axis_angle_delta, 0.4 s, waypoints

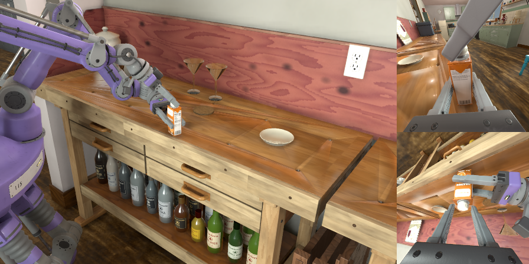R 528 149 1007, 62 25 -74, -37 93 0, 41. L 539 136 925, 57 -78 -26, -81 -59 0, 37. Camera 673 -1010 1473, -4 89 -45, 100 5 1

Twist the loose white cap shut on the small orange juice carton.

right position: 0.0 0.0 0.4; rotation: -0.65 0.35 0.68 6.4
left position: 0.0 0.0 0.0; rotation: -0.01 0.30 0.95 0.1; gripper: 3.5
